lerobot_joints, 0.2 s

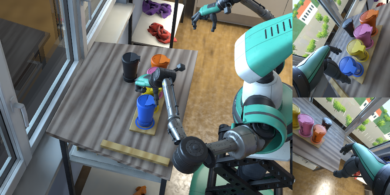R joints 127 115 -74 134 97 -90 20, 334 -398 259, 0 0 -100, 100 0 0, 70, tips 15 4 125, 23 89 125, 6 90 125, -10 40 66, -22 39 59. L joints 114 45 -87 114 82 -66 34, 503 40 188, -1 1 -100, -79 62 1, 96, tips 15 10 123, 24 -104 125, 6 -104 125, -10 -40 66, -21 -39 59. Torso joints 182. Base. Camera 312 1131 1333, 12 -68 -72, -97 -23 5
{"right_j1.pos": 126.8, "right_j2.pos": 114.9, "right_j3.pos": -74.5, "right_j4.pos": 134.2, "right_j5.pos": 96.7, "right_j6.pos": -89.8, "right_j7.pos": 20.1, "right_grip.pos": 73, "right_thumb_x.pos": 14.9, "right_thumb_y.pos": 4.4, "right_thumb_z.pos": 124.5, "right_index_x.pos": 23.3, "right_index_y.pos": 89.3, "right_index_z.pos": 125.0, "right_middle_x.pos": 6.0, "right_middle_y.pos": 89.6, "right_middle_z.pos": 125.2, "right_ring_x.pos": -9.6, "right_ring_y.pos": 39.8, "right_ring_z.pos": 65.9, "right_little_x.pos": -21.5, "right_little_y.pos": 39.3, "right_little_z.pos": 59.2, "left_j1.pos": 113.5, "left_j2.pos": 45.4, "left_j3.pos": -87.5, "left_j4.pos": 113.8, "left_j5.pos": 82.3, "left_j6.pos": -65.7, "left_j7.pos": 34.2, "left_grip.pos": 100, "left_thumb_x.pos": 14.5, "left_thumb_y.pos": 10.4, "left_thumb_z.pos": 123.5, "left_index_x.pos": 24.0, "left_index_y.pos": -103.8, "left_index_z.pos": 124.9, "left_middle_x.pos": 6.3, "left_middle_y.pos": -104.0, "left_middle_z.pos": 125.3, "left_ring_x.pos": -10.0, "left_ring_y.pos": -40.3, "left_ring_z.pos": 65.7, "left_little_x.pos": -21.3, "left_little_y.pos": -39.0, "left_little_z.pos": 59.2, "t1.pos": 181.9, "forward.pos": 0.0, "left.pos": 0.0, "turn_left.pos": 0.0}

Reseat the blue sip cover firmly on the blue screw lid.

{"right_j1.pos": 126.9, "right_j2.pos": 114.9, "right_j3.pos": -74.4, "right_j4.pos": 134.2, "right_j5.pos": 96.7, "right_j6.pos": -89.9, "right_j7.pos": 20.1, "right_grip.pos": 73, "right_thumb_x.pos": 15.0, "right_thumb_y.pos": 4.6, "right_thumb_z.pos": 124.2, "right_index_x.pos": 23.3, "right_index_y.pos": 89.5, "right_index_z.pos": 125.0, "right_middle_x.pos": 5.9, "right_middle_y.pos": 89.8, "right_middle_z.pos": 125.2, "right_ring_x.pos": -9.6, "right_ring_y.pos": 40.2, "right_ring_z.pos": 65.4, "right_little_x.pos": -21.4, "right_little_y.pos": 39.3, "right_little_z.pos": 59.2, "left_j1.pos": 112.7, "left_j2.pos": 46.2, "left_j3.pos": -87.4, "left_j4.pos": 113.6, "left_j5.pos": 82.6, "left_j6.pos": -64.5, "left_j7.pos": 31.6, "left_grip.pos": 100, "left_thumb_x.pos": 14.6, "left_thumb_y.pos": 10.3, "left_thumb_z.pos": 123.5, "left_index_x.pos": 24.0, "left_index_y.pos": -103.7, "left_index_z.pos": 124.9, "left_middle_x.pos": 6.3, "left_middle_y.pos": -104.2, "left_middle_z.pos": 125.3, "left_ring_x.pos": -10.0, "left_ring_y.pos": -40.3, "left_ring_z.pos": 65.2, "left_little_x.pos": -21.1, "left_little_y.pos": -39.0, "left_little_z.pos": 59.2, "t1.pos": 182.0, "forward.pos": -0.1, "left.pos": 0.1, "turn_left.pos": 0.0}
